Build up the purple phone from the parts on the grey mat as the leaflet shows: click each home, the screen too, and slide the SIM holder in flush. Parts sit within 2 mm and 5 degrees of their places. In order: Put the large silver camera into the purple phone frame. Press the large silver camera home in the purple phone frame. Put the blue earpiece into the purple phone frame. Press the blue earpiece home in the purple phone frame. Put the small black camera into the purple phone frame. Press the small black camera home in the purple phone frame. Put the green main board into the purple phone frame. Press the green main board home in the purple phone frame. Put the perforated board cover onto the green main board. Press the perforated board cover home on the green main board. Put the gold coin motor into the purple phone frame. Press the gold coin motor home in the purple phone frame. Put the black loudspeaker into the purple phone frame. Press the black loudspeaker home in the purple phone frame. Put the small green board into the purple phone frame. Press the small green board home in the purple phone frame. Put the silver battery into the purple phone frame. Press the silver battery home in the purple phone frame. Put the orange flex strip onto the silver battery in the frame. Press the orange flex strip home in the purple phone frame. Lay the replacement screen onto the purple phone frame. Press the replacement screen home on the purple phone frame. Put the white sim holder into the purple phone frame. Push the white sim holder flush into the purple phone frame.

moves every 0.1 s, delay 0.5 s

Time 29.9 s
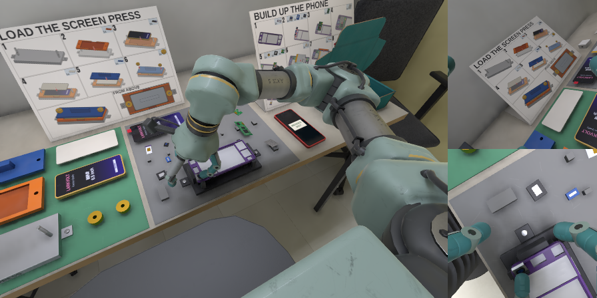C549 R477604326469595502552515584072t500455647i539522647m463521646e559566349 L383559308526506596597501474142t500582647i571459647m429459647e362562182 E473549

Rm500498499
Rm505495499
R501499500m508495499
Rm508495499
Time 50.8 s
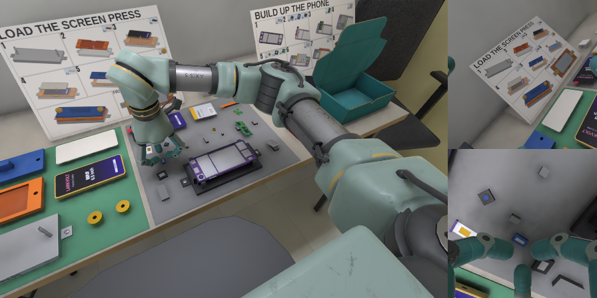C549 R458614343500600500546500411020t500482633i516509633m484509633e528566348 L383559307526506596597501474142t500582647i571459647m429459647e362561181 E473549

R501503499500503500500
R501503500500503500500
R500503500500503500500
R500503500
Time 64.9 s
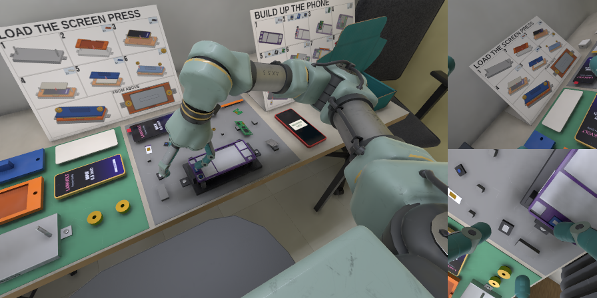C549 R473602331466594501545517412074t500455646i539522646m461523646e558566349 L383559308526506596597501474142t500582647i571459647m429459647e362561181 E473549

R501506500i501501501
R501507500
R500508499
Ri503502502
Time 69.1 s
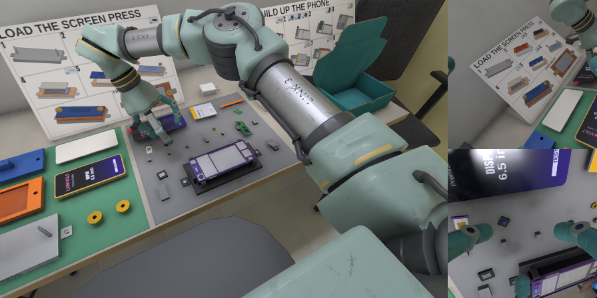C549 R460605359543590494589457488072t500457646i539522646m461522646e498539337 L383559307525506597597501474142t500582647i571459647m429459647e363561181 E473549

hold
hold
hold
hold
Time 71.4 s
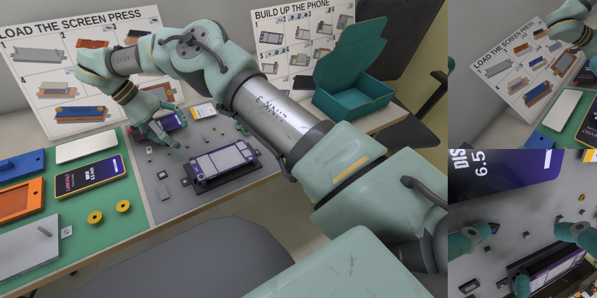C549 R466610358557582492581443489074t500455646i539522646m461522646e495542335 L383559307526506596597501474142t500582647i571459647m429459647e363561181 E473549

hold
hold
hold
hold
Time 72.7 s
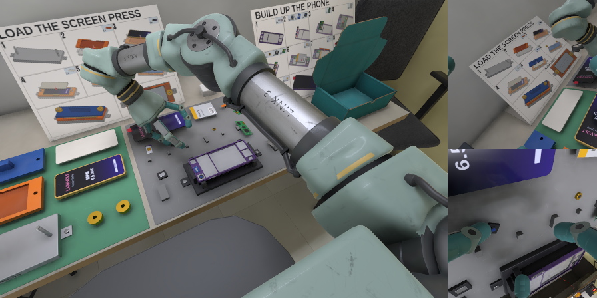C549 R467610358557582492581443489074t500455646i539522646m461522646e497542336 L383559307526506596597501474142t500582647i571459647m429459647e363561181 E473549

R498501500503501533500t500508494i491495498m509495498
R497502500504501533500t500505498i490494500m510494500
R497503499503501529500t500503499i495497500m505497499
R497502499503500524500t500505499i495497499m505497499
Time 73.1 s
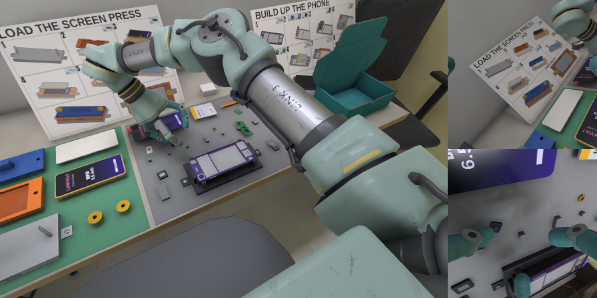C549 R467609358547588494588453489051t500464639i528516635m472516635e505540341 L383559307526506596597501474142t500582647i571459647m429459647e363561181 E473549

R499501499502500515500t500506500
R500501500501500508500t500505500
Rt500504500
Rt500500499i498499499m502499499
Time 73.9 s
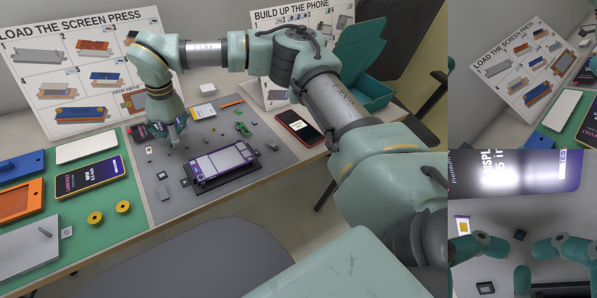C549 R463612358500600500599500487023t500479633i516509632m484509632e533550350 L383559307526506596597501474142t500582647i571459647m429459647e362561181 E473549

R501513500500492500500
R501519500500493500500
R501521500i502501501m498501501
R501518500500498500500
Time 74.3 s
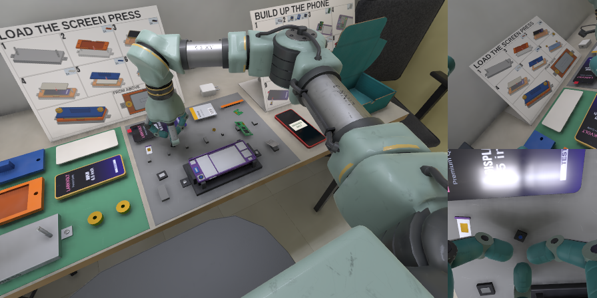C549 R463612358500600500599500488015t500482631i512507630m488507630e534550350 L383559307526506596597501474142t500582647i571459647m429459647e362561181 E473549

R501512500
R501506500
hold
hold
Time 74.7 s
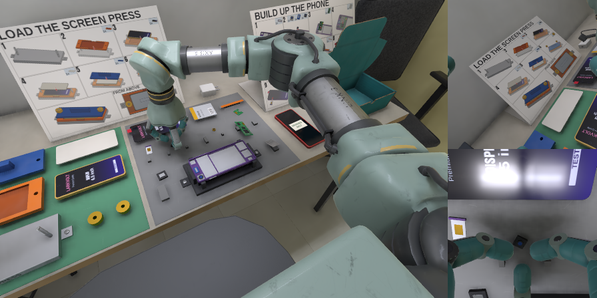C549 R463617359500600500600500495020t500481633i515509633m485509633e533553350 L383559307526506596597501474142t500582647i571459647m429459647e362561181 E473549

Rt500505500i496498500m504498500
Rt500506500
Ri496497500m504497500
Rt500504500i496497500m504497500
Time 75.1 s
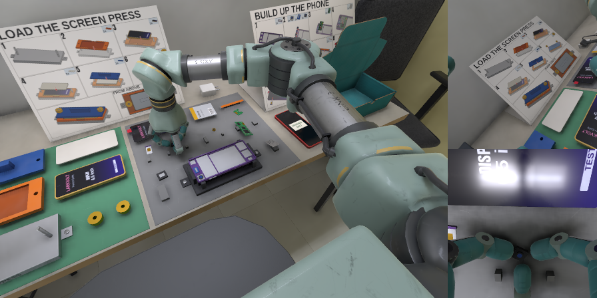C549 R463620359500600500600500496021t500481633i516509633m484509633e533555350 L383559307526506596597501474142t500582647i571459647m429459647e362561181 E473549

Rt500500499i498499499m502499499
Rt500502497i496498496m504498496
hold
Ri496498497m504498497
R501499499t500502499
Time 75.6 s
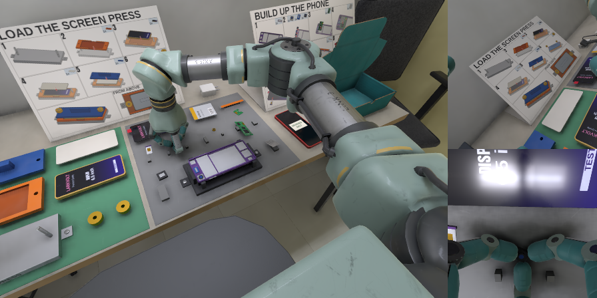C549 R463620359500600500600500496012t500487633i512507633m488507633e533555350 L383559308526506596597501474142t500582647i571459647m429459647e362561181 E473549

hold
hold
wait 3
R500499499
hold
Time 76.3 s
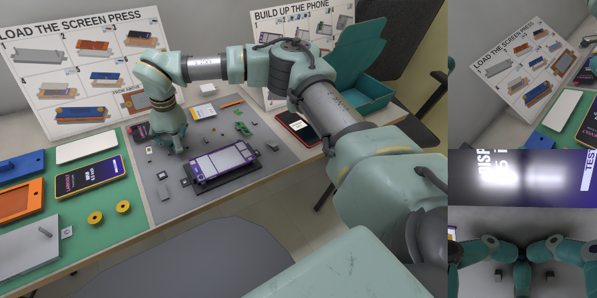C549 R463621359500600500600500496011t500486632i512507632m488507632e533555350 L383559307526506596597501474142t500582647i571459647m429459647e362561181 E473549

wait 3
R503493497
R506486493500499500500
R513478485500495500500
R520474477500489500500
R527474469500479500500
R530476463500472500500
R531480462500469500500e526488501
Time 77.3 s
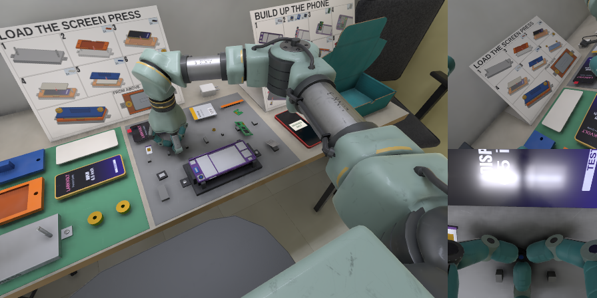C549 R463620358500600500600500496011t500486632i512507632m488507632e533554350 L383559307526506596597501474142t500582647i571459647m429459647e362561180 E473549

R529484464500471500500
R525490470499477500500
R520495475499484499500
R513498484
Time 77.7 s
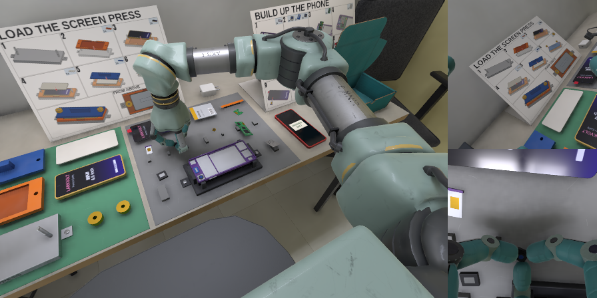C549 R469612351500600500600500510011t500486632i512507632m488507632e541548351 L383559307526506596597501474142t500582647i571459647m429459647e362561181 E473549

hold
R503499497500499500500
hold
hold
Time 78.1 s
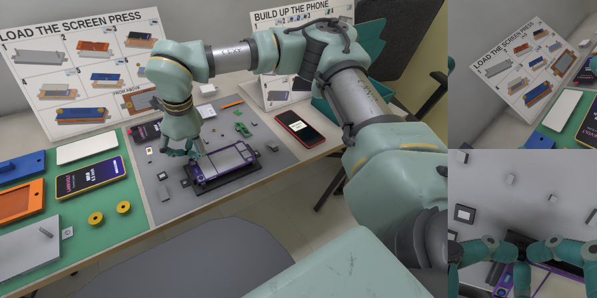C549 R478609340500600500592500540011t500487632i512507632m488507632e548547351 L383560308526506596597501474142t500582647i571459647m429459647e362562181 E473549

hold
R501502500
R500505500
R500508501
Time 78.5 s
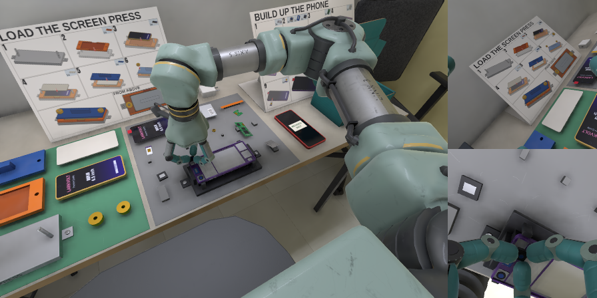C549 R480609337500600500589500545011t500487632i512507632m488507632e549546351 L383560308526506596597501474142t500582647i571459647m429459647e362562181 E473549

R499508501
R500506500
hold
hold
hold
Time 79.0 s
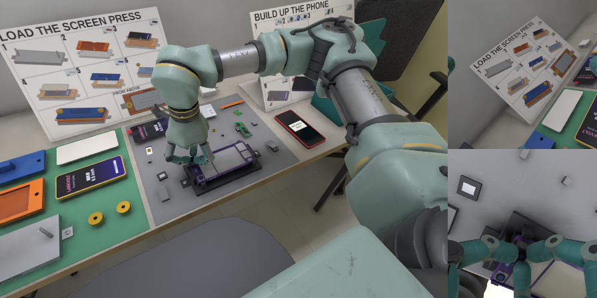C549 R479610337500600500589500545011t500487632i512507632m488507632e548547351 L383560308526506596597501474142t500582647i571459647m429459647e362562181 E473549

Ri497499498m503499498
Rt500501500i499499500m501500500
Rt500499500i501500500m499500500
Rt500497500i502501500m498501500
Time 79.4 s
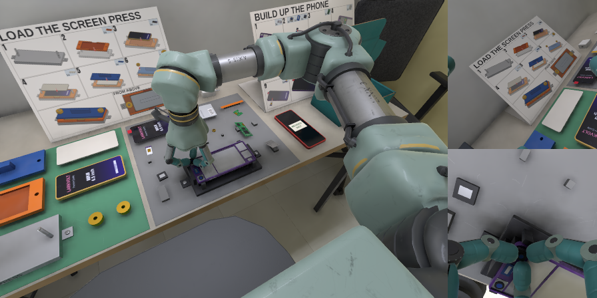C549 R479612337500600500589500545011t500487632i512507632m488507632e548548351 L383560308526506596597501474142t500582647i571459647m429459647e362562181 E473549

Rt500496500i503502500m497502500
Rt500496500i504502500m496502500
Rm497502500
Rt500498501i502501501
R501498500i501501501m499501501
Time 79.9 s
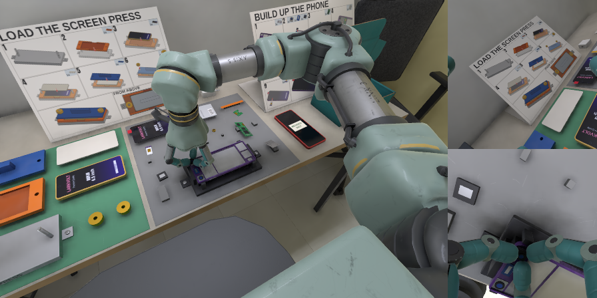C549 R479612337500600500589500545012t500486632i512507632m488507632e548548351 L383560308526506596597501474142t500582647i571459647m429459647e362562181 E473549

R501493500
R499487501500500501500
R496480503502500503500
R492476506504500506500
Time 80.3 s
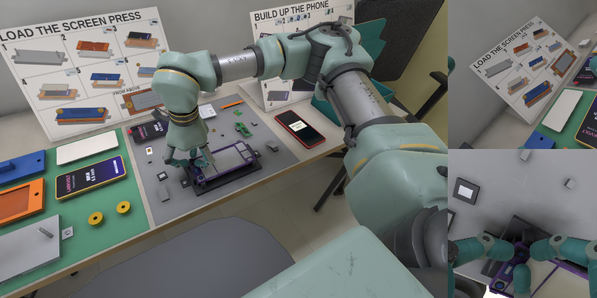C549 R479612337500600500589500545021t500481632i516509632m484509632e548548351 L383560308526506596597501474142t500582647i571459647m429459647e362562181 E473549

R491478507506500510500
R490481507508500514500
R491487506510500516500
R492490505510500516500
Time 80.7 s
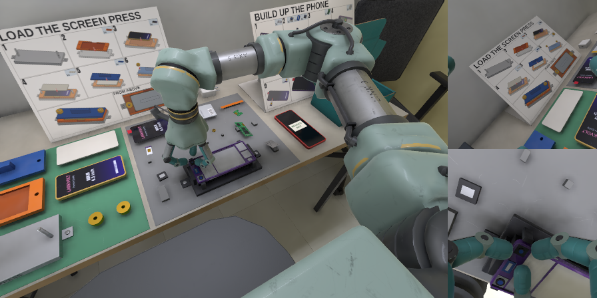C549 R479609337499600500589500545022t500481633i516509633m483510633e548547351 L383560308526506596597501474142t500582647i571459647m429459647e362562181 E473549

R494494504510500515500
R495497503508500512500
R497499501505500508500
hold
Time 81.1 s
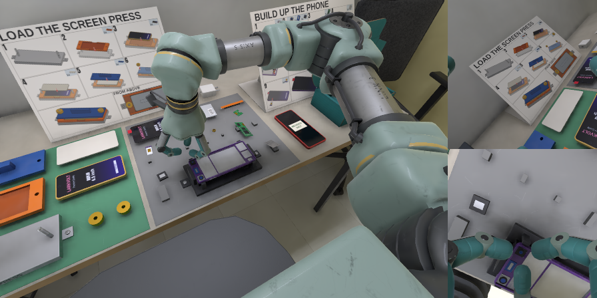C549 R475603340486599508589508545022t500481633i516509633m483510633e551545350 L383560308526506596597501474142t500582647i571459647m429459647e362562181 E473549

R500499500501500502500
hold
hold
hold
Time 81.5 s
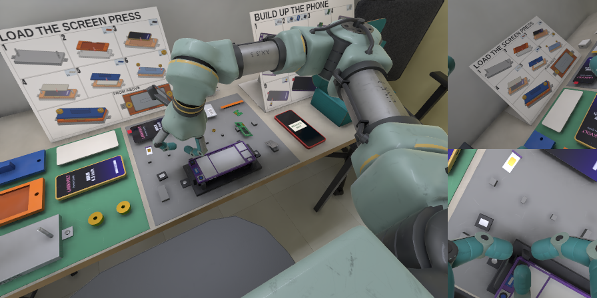C549 R472601342473595518587516546022t500481633i516509633m483510633e556548350 L383560308526506596597501474142t500582647i571459647m429459647e362562181 E473549

R502500499t500492500i507504500m493504500
R502501499t500486502i514509504m486508504
R501502500t500484508i521512514m480512514
R501502500t500483513i517510513m483510513
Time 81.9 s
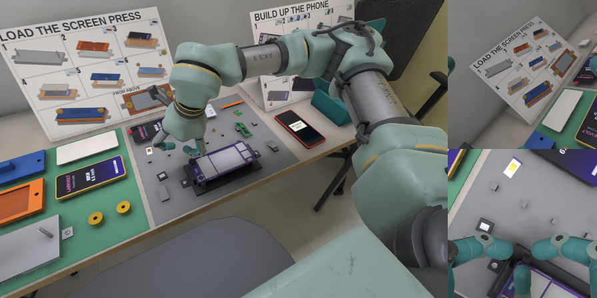C549 R472601342471594519587517546022t500481633i516509633m483510633e556548350 L383560308526506596597501474142t500582647i571459647m429459647e362562181 E473549

hold
hold
hold
hold
Rt500498500
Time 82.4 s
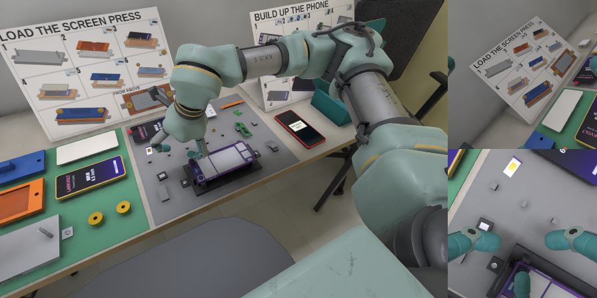C549 R472602342471594519587517546064t500463641i536521644m464521645e556549350 L383560308526506596597501474142t500582647i571459647m429459647e362562181 E473549

hold
R501500499
R500501499
R500503499
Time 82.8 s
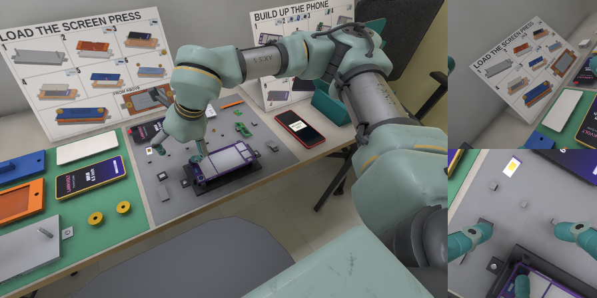C549 R472602342471594519587517546073t500457646i539523646m461523647e556549350 L383560308526506596597501474142t500582647i571459647m429459647e362562181 E473549

R500504499
R501504499
R501504500
R501504500
R501504500
R501505500
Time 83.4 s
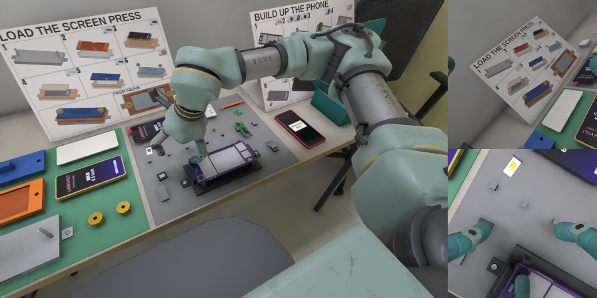C549 R472603342471594519587517546074t500455647i539523646m461523647e556549350 L383560308526506596597501474142t500582647i571459647m429459647e362562181 E473549

R501507500
hold
hold
R500505501m497501502
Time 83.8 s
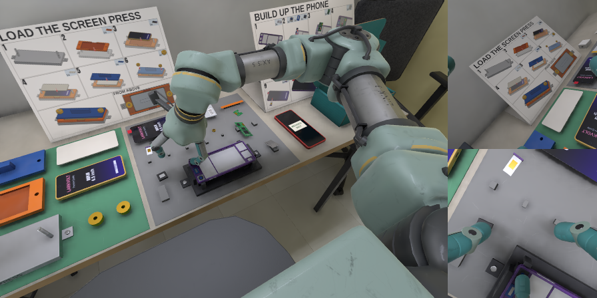C549 R472605342471594519587517546074t500455647i539523646m462522646e556550350 L383560308526506596597501474142t500582647i571459647m429459647e362562181 E473549

hold
Rm496502503
Rm495502503
R500503501
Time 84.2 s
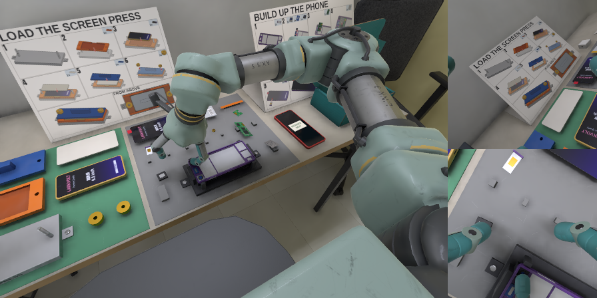C549 R472605342472594518587517546073t500455647i539523646m463522645e556550351 L383560308526506596597501474142t500582647i571459647m429459647e362562181 E473549

R503495503501500500500m494503503
R507487506501500497500
R520485515502501490500m494503502
R533487524503502483500m498502500
R545492532503503477500m502499499
R551497536503503473500m503499498
R554501538503503471500
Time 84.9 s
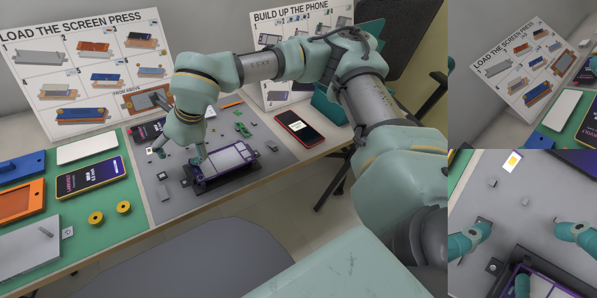C549 R472605342473595518587516546073t500455647i539523646m462521647e556549351 L383560308526506596597501474142t500582647i571459647m429459647e362562181 E473549

R554503538504503470500
R553505538504504471500
R552505537504504472500
R547506534503503474500
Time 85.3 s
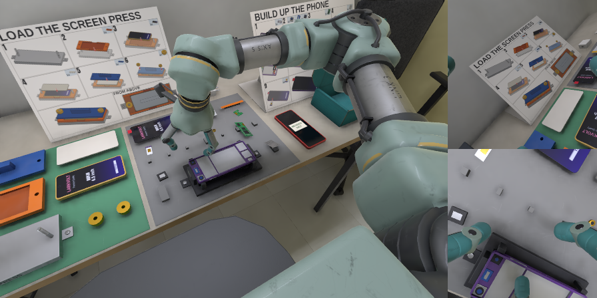C549 R483602350491597521589498545076t500455647i539523646m459523648e557540349 L383560308526506596597501474142t500582647i571459647m429459647e362562181 E473549

R542506530503502477500
R533506523503502482500
R525506517502502486500
R516504510502501492500
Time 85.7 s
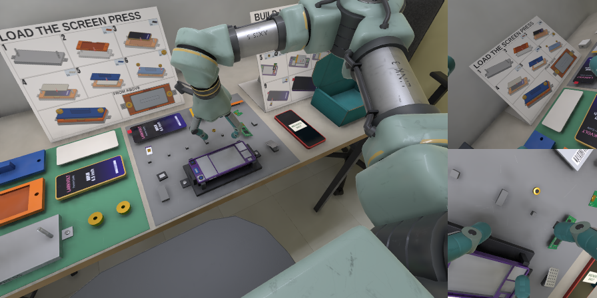C549 R501603362524594524586468541074t500455647i539523646m461523646e555532348 L383560308526506596597501474142t500582647i571459647m429459647e362562181 E473549

hold
hold
hold
R501499500500500500500
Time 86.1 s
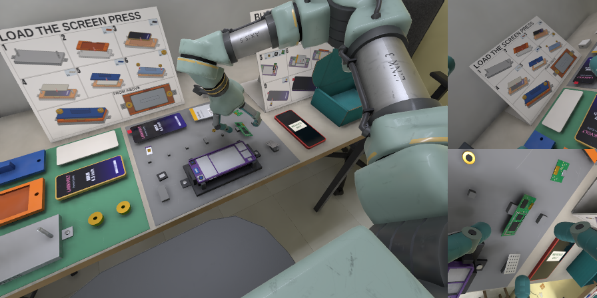C549 R514605372547585525576447537074t500455647i539523646m461523646e552529348 L383560308526506596597501474142t500582647i571459647m429459647e362562181 E473549

hold
hold
hold
R501505498
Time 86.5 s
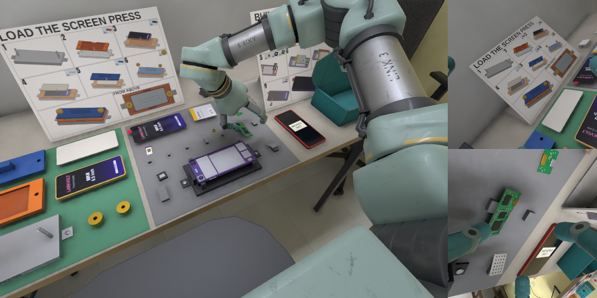C549 R517606374551582526573443536074t500455647i539523646m461523646e551529348 L383560308526506596597501474142t500582647i571459647m429459647e362562181 E473549

R501510498
R501515498
R502514499
R505510500
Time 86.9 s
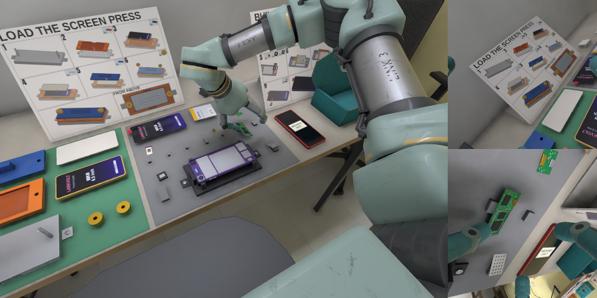C549 R517606374551582526573443537074t500455647i539523646m461523646e551529348 L383560308526506596597501474142t500582647i571459647m429459647e362562180 E473549

R508504502
R511501503
R512500504e509506500
R513500504e511504499
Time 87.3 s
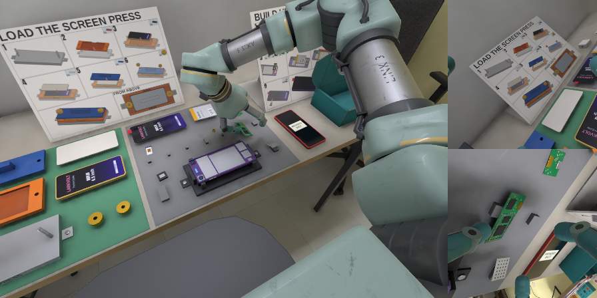C549 R517610373551582526573443537074t500455647i539523646m461523646e550532349 L383560308526506596597501474142t500582647i571459647m429459647e362562181 E473549

R513500504e510503499
R513499504t500499500e508501499
R512499504
R509499503
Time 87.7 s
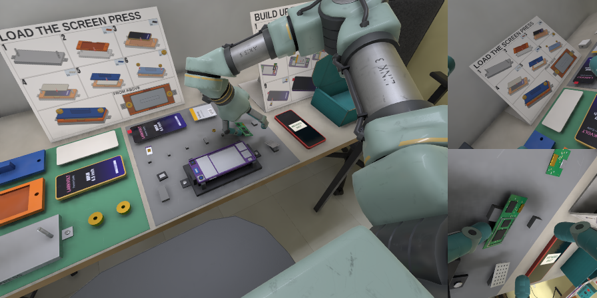C549 R520611374551582526573443536074t500455647i539523646m461523646e553533349 L383560308526506596597501474142t500582647i571459647m429459647e362562181 E473549

Rt500499500
hold
hold
hold
